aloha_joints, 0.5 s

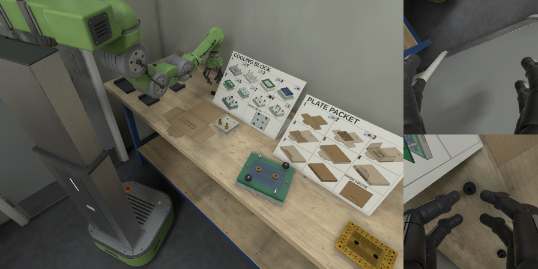R joints 9 33 37 32 134 128 -3, 643 -286 99, 0 0 -100, -62 78 0, 24, tips 19 -20 146, 18 20 147, -18 20 146, -18 -19 147. L joints 80 0 -11 126 67 -156 -59, 133 489 -9, 0 0 -100, -70 71 0, 126, tips 18 74 147, 18 -74 147, -18 -74 147, -18 74 147. Torso joints 748. Base. Camera -447 -696 832, 64 28 -71, 41 -91 0
[1.395, 0.006, -0.191, 2.201, 1.163, -2.716, -1.021, 1.00, 0.018, 0.074, 0.147, 0.018, -0.074, 0.147, -0.018, -0.074, 0.147, -0.018, 0.074, 0.147, 0.159, 0.573, 0.652, 0.567, 2.342, 2.241, -0.060, 0.19, 0.019, -0.020, 0.146, 0.018, 0.020, 0.147, -0.018, 0.020, 0.146, -0.018, -0.019, 0.147, 0.748, 0.000, 0.000, 0.000]

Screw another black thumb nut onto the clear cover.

[1.393, 0.006, -0.191, 2.201, 1.163, -2.716, -1.020, 1.00, 0.018, 0.074, 0.147, 0.018, -0.074, 0.147, -0.018, -0.074, 0.147, -0.018, 0.074, 0.147, 0.162, 0.584, 0.575, 0.582, 2.392, 2.160, -0.014, 0.19, 0.018, -0.020, 0.147, 0.018, 0.020, 0.147, -0.018, 0.021, 0.147, -0.018, -0.020, 0.146, 0.748, 0.000, 0.000, 0.000]
